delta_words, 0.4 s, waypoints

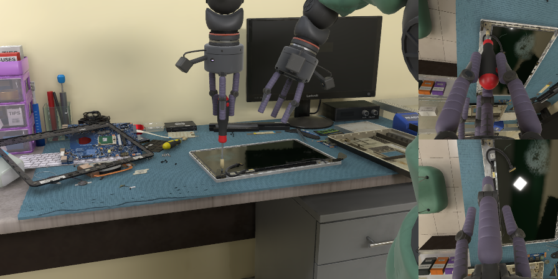R 145 215 953, -41 91 -10, -67 -23 71, 51. L 27 202 920, -2 100 8, -81 -6 59, 25. Camera 364, 0 28 96, 100 2 0

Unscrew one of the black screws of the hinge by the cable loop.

R right 1 tipaway 0 L right 1 up 1 near 1 tipnear 1 cw 62 tipleft 5 close 25
